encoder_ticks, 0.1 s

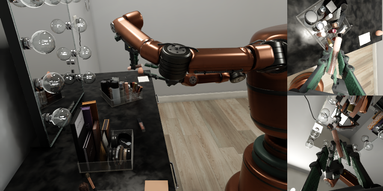R joints 57 8 -50 71 -119 -17 109, 682 293 180, 58 74 34, -35 61 -71, 42. L joints 75 77 -43 75 -82 83 35, 717 363 221, 35 -28 -90, 26 -89 38, 18. Torso joints 248. Camera -116 1161 564, 63 -65 -42, -73 -68 -5
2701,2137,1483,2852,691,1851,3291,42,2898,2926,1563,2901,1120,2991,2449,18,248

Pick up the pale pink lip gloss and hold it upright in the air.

2718,2130,1442,2807,668,1740,3376,42,2910,2912,1569,2869,1127,2987,2466,9,248
